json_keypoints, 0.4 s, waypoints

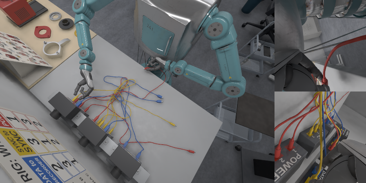R 653 -126 137, 97 -3 -24, 0 99 -12, 9, tips 15 30 124, 15 65 126, 6 43 74. L 221 31 43, 66 -52 -55, 62 78 0, 1, tips 14 -36 124, 16 -59 124, 6 -45 63. Base. Camera 658 249 809, -31 -20 -93, -62 78 4
{"right": {"points": [536.6, -122.6, 165.0, 653.1, -140.7, 138.3, 653.1, -111.5, 134.8], "thumb": [15.0, 29.6, 124.2], "index": [15.2, 65.0, 125.9], "middle": [6.3, 43.1, 73.8]}, "left": {"points": [141.9, 93.6, 108.5, 227.1, 39.2, 43.0, 214.1, 23.0, 42.9], "thumb": [14.2, -36.4, 123.8], "index": [15.8, -59.0, 124.4], "middle": [6.1, -45.3, 62.7]}, "base": [0.0, 0.0, 0.000]}

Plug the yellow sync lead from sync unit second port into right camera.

{"right": {"points": [537.5, -123.0, 166.0, 654.0, -139.0, 139.0, 654.0, -113.9, 136.0], "thumb": [15.0, 33.6, 124.2], "index": [15.3, 61.2, 125.0], "middle": [6.5, 43.2, 74.4]}, "left": {"points": [141.9, 93.7, 108.5, 226.9, 38.9, 43.1, 214.4, 23.3, 43.0], "thumb": [15.1, -46.2, 120.9], "index": [17.6, -49.3, 120.9], "middle": [6.1, -45.3, 62.9]}}
